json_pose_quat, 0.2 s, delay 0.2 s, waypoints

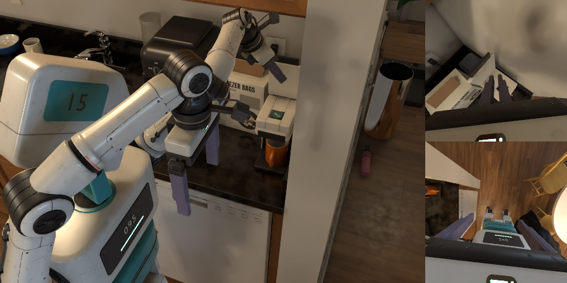R 299 60 470, 0 0 -100, 0 -100 0, 128. L 309 625 351, 39 39 -83, 71 -71 0, 12. Camera 565 -436 1109, -31 66 -69, 92 38 -5
{"right": {"position": [0.299, 0.060, 0.470], "rotation": [0.001, -1.000, 0.001, 0.001], "gripper": 0.128}, "left": {"position": [0.309, 0.625, 0.351], "rotation": [0.111, -0.884, -0.368, -0.266], "gripper": 0.012}}

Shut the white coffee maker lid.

{"left": {"position": [0.302, 0.666, 0.428], "rotation": [0.128, -0.871, -0.358, -0.312], "gripper": 0.000}}
